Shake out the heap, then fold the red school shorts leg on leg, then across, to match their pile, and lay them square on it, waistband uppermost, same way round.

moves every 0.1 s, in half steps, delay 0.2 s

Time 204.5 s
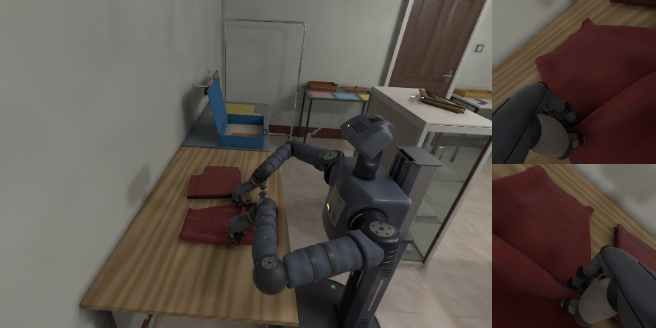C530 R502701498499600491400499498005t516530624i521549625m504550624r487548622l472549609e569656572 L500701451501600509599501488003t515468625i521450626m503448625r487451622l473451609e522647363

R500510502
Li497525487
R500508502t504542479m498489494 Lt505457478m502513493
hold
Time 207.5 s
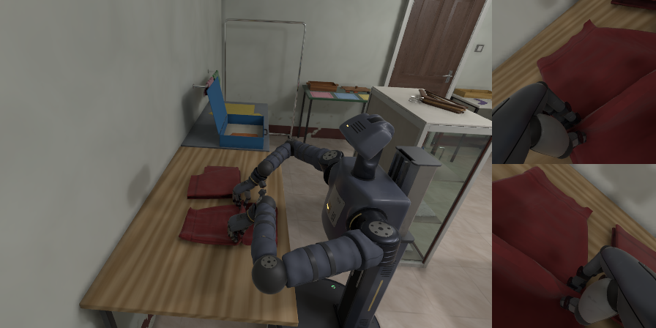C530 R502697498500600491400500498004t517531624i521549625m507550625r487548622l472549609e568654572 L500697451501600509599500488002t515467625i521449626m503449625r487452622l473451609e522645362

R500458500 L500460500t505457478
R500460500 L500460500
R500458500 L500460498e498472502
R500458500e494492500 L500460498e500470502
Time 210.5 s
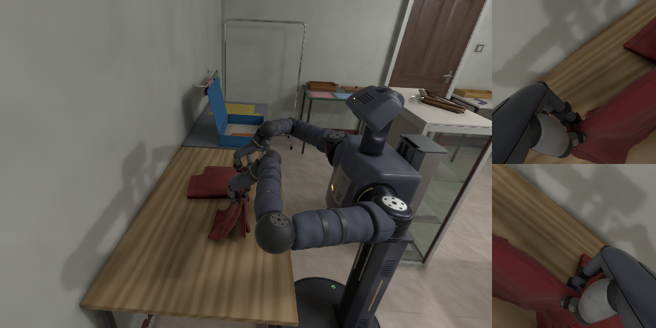C530 R502649498500600491400500498004t517531624i521549625m507550625r487548622l472549609e565622572 L499649451501600509599500488003t515467625i521449626m504449626r487451622l473451609e521607362

R502484500e502478500 L502486498e500478500
hold
hold
L498498500
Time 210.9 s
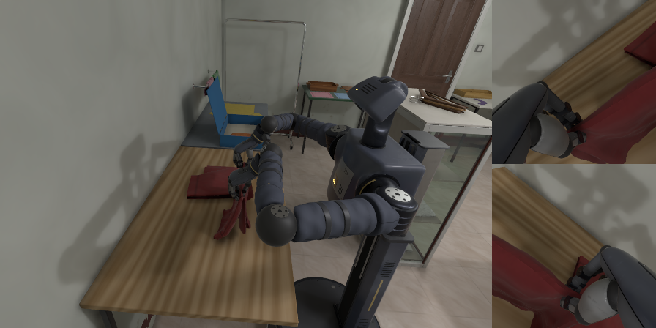C530 R502646498500600491400500498004t517531624i521549625m507550625r487548622l472549609e565618572 L500646451501600509599500488003t515467625i521449626m504449626r487451622l473451609e521603362

hold
hold
hold
R500492500 L500492500
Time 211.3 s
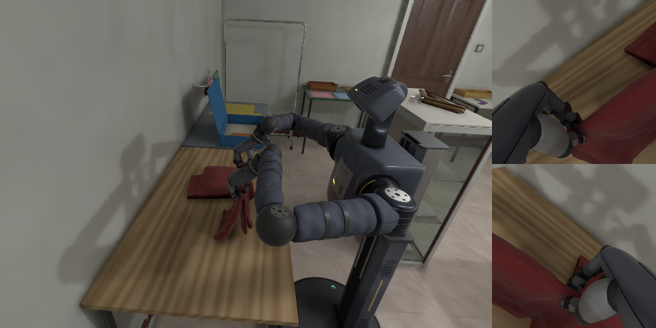C530 R502646498500600491400500498004t517531624i521549625m507550625r487548622l472549609e565618572 L499646451501600509599500488003t515467625i521449626m504449626r487451622l473451609e522603362

R498486500500500502500 L500486500500500502500
R498476498500500504500 L500476500500500506500
R500466498500500506500 L500466500500500508500
R498458500500500508500 L498458500500500508500
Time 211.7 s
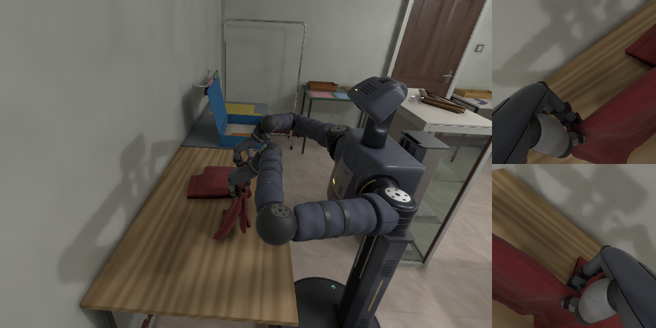C530 R501644498498600491400498498004t517531624i521549625m507550625r487548622l472549609e565617572 L499644451499600509599502488003t515467625i521449626m504449626r487451622l473451609e522602362

R498456500500500510500 L498456498500500508500
R498454500500498510500 L498454500500500510500
R498456500500498510500 L498454500500500510500
R496458500500500508500 L498458500500500508500
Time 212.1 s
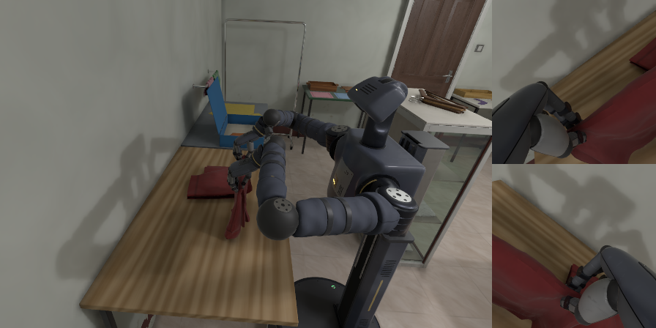C530 R501635498492599491400491497004t517531624i521550625m507550625r487548622l472549609e564615572 L498634451493599509599509488003t515467625i521449626m504449626r487451622l473451609e522597363

R498462498500500508500 L496462500500500508500
R498472498 L498472500500500506500
R500482500500500504500 L500484500
L500492500
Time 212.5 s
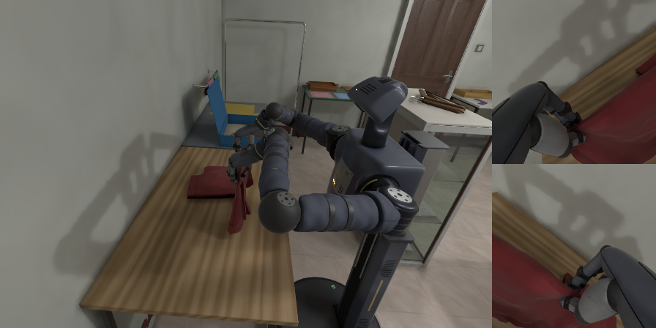C530 R500627498486599491401486497004t517531624i521550625m507550625r487548622l472549609e563613571 L497627451487599509598514488003t515466625i521449626m504449626r487451622l473451609e523593363

R500496500
hold
hold
hold
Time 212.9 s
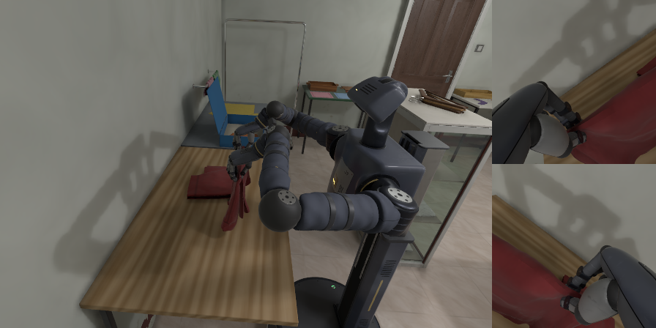C530 R499626498485599491401485497004t517531624i521550625m507550625r487548622l472549609e563613571 L497626451487599509598514488003t515466625i521449626m504449626r487451622l473451609e523593363

hold
hold
hold
hold
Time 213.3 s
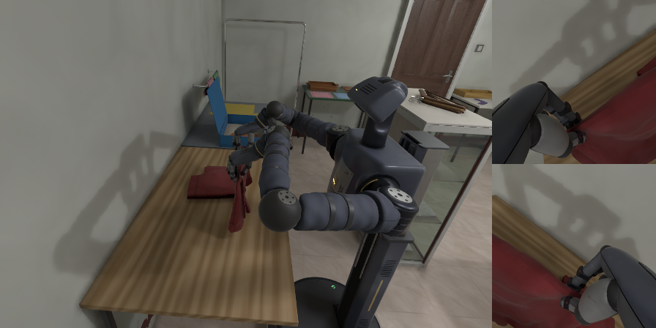C530 R499626498485599491401485497004t517531624i521550625m507550625r487548622l472549609e563613571 L497626451487599509598514488003t515466625i521449626m504449626r487451622l473451609e523593363

hold
hold
hold
hold
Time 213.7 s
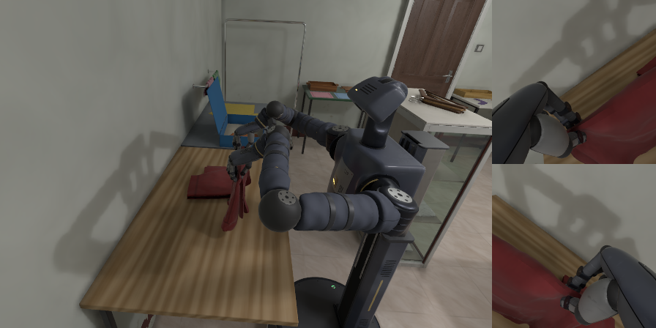C530 R499626498485599491401485497004t517531624i521550625m507550625r487548622l472549609e563613571 L497626451487599509598514488003t515466625i521449626m504449626r487451622l473451609e523593363

hold
hold
hold
hold
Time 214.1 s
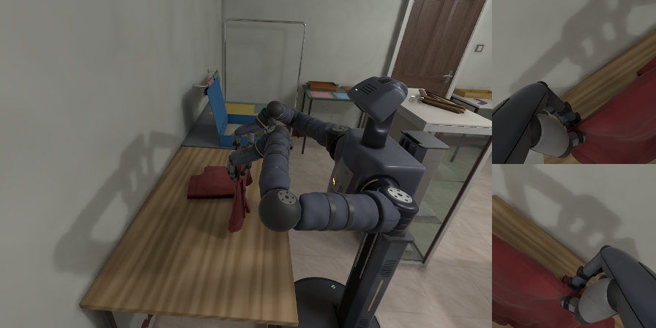C530 R499626498485599491401485497004t517531624i521550625m507550625r487548622l472549609e563613571 L497626451487599509598514488003t515466625i521449626m504449626r487451622l473451609e523593363

hold
hold
hold
hold
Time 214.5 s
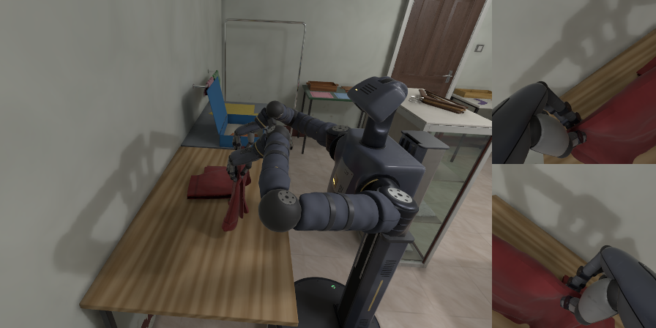C530 R499626498485599491401485497004t517531624i521550625m507550625r487548622l472549609e563613571 L497626451487599509598514488003t515466625i521449626m504449626r487451622l473451609e523593363

hold
hold
hold
hold
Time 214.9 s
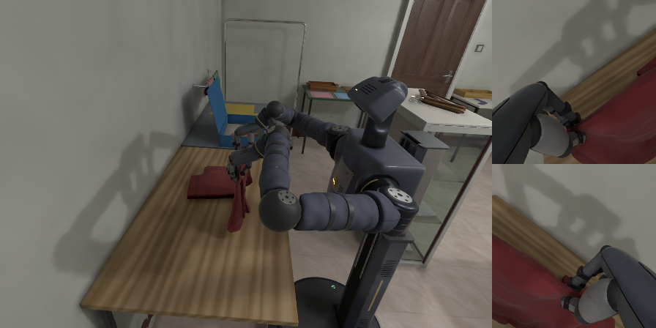C530 R499626498485599491401485497004t517531624i521550625m507550625r487548622l472549609e563613571 L497626451487599509598514488003t515466625i521449626m504449626r487451622l473451609e523593363

hold
hold
hold
hold
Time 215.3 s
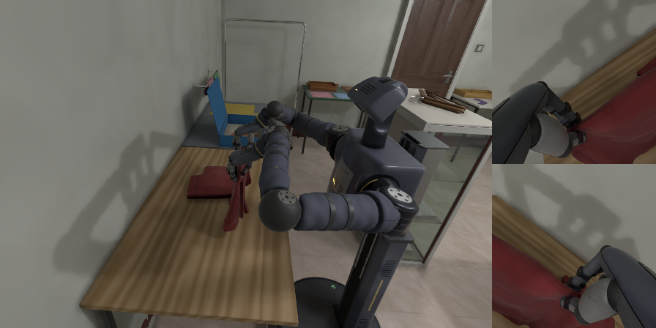C530 R499626498485599491401485497004t517531624i521550625m507550625r487548622l472549609e563613571 L497626451487599509598514488003t515466625i521449626m504449626r487451622l473451609e523593363

hold
hold
hold
hold
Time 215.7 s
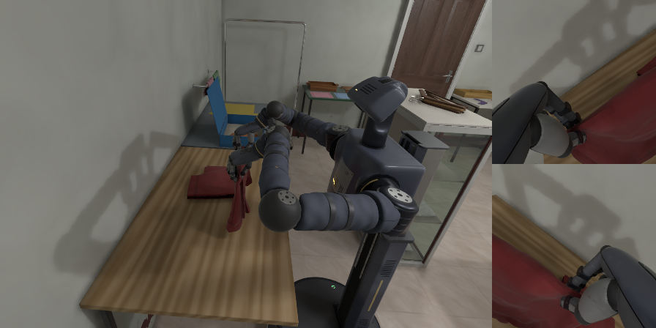C530 R499626498485599491401485497004t517531624i521550625m507550625r487548622l472549609e563613571 L497626451487599509598514488003t515466625i521449626m504449626r487451622l473451609e523593363

hold
hold
hold
hold
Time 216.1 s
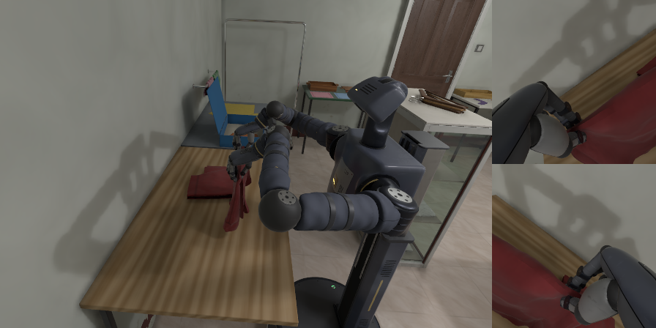C530 R499626498485599491401485497004t517531624i521550625m507550625r487548622l472549609e563613571 L497626451487599509598514488003t515466625i521449626m504449626r487451622l473451609e523593363

hold
hold
hold
hold
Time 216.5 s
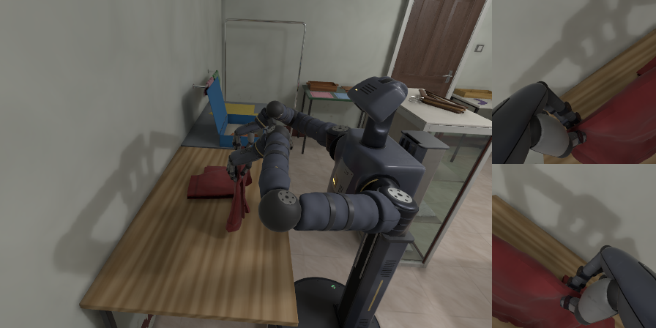C530 R499626498485599491401485497004t517531624i521550625m507550625r487548622l472549609e563613571 L497626451487599509598514488003t515466625i521449626m504449626r487451622l473451609e523593363

B493500500
B479500500
L506496498500500502500 B463500499
B452500499
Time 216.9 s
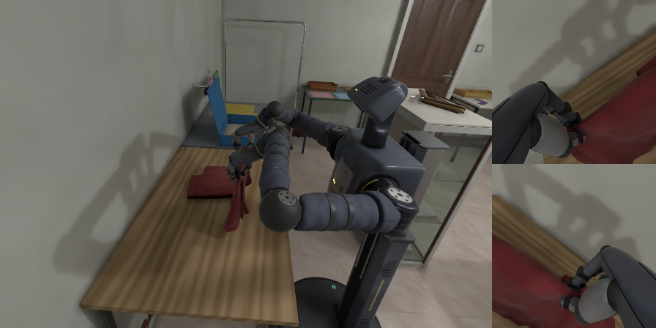C530 R501627498486599491401486497004t517531624i521550626m507550625r487548622l472549609e566613571 L499627451488599509598513488003t515466625i521449626m504449626r487451622l473451609e526593363

B448500499
B450500499
B460500499
B475500500
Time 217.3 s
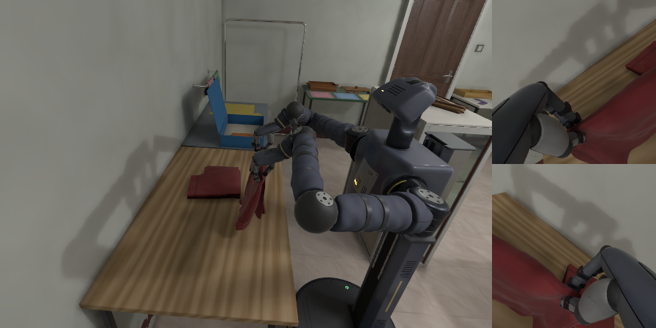C530 R526625498485598491401485497004t517531624i521550626m507550625r487547622l472549609e588612571 L523625451486599510598515488003t515466625i521449626m504449626r487451622l473451609e547593363

B490500499
B499500494
B502500484
B501500473
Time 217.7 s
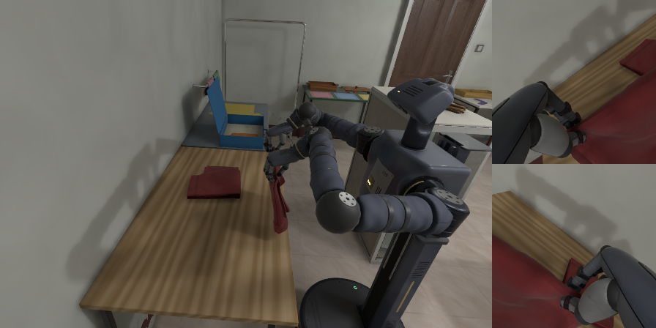C530 R532626498485599491401485498004t517531624i521550626m507550625r487547622l472549609e595613571 L529626452486599510598515487003t516466625i521449626m504449626r487451622l473451609e553593363

R506498504 L504498504 B500500463
B499500455
R504498504 L504498504 B500500447
B500500440
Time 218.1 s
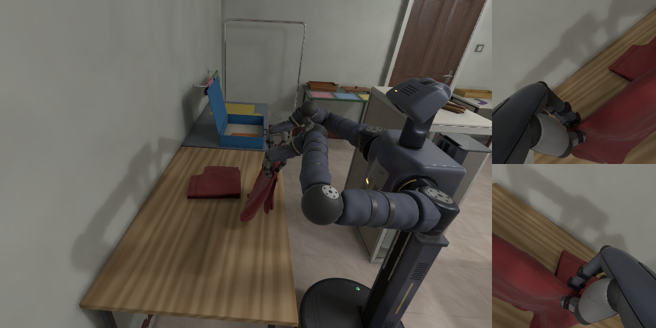C530 R538626511484599493401485508004t517531624i521550625m507550625r487547622l472549609e609612576 L530626464487599511596515477002t516466625i521449626m504449626r487451622l473451609e546593374

B500500433
B500500428
R502498501500502500500 B500500424
R503498501 B500500421
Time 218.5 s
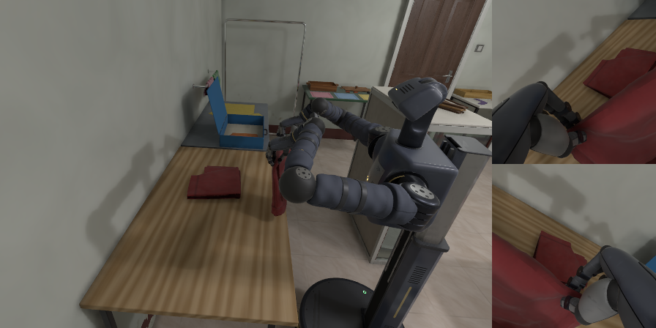C530 R556626534483599497406485530004t516531624i521550625m507550625r487548622l472549609e636612582 L538626490490599513589515457002t516466625i521449626m504449626r487452622l473451609e535593396

B500500419
B500500418
L502498499 B500500419
B500500421
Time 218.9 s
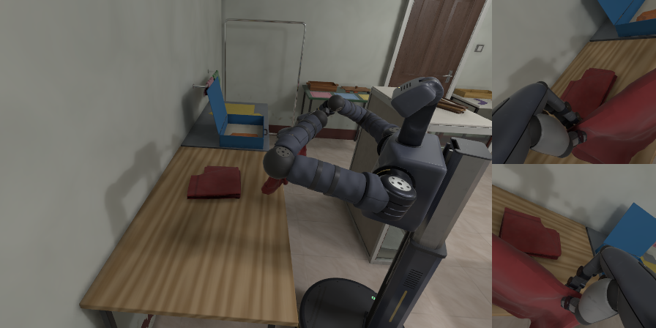C530 R581626554483599501416485552004t516531624i521550625m507550625r487548622l472549609e670612581 L553626516494599515576515437002t517466625i521449626m504449626r487452622l473451609e527593425

L502498499 B500500424
B500500429
B500500435
B500500442
